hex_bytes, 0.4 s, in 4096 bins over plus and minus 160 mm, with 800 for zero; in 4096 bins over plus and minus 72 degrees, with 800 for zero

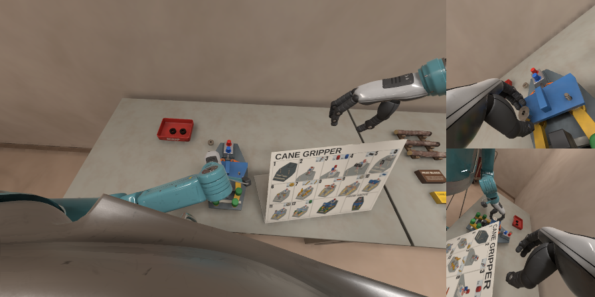R 317 313 276, 0 100 1, -89 0 45, 44, tips 15 17 124, 24 76 125, 7 76 125. L -30 554 259, -2 100 7, 22 7 -97, 35, tips 15 -21 125, 23 -71 125, 7 -72 125. Base. Head 16 57. Camera 1425, 0 84 54, 100 0 0

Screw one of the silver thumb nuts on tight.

8008008008008008008BD800800800800800800800800800800800800800800800C1E8057A380080384E807800859801800800800800800
